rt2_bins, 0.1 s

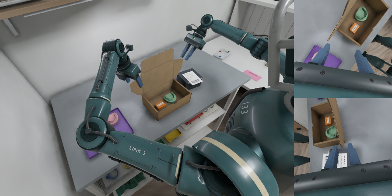R 590 -189 203, 0 65 -76, 100 0 0, 26. L 538 176 244, 5 -29 -96, -92 -38 7, 66. Base. Camera 43 389 717, 59 -32 -74, -55 -83 -7

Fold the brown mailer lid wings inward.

0 128 128 128 128 128 128 195 137 130 128 125 125 111 103 128 128 128
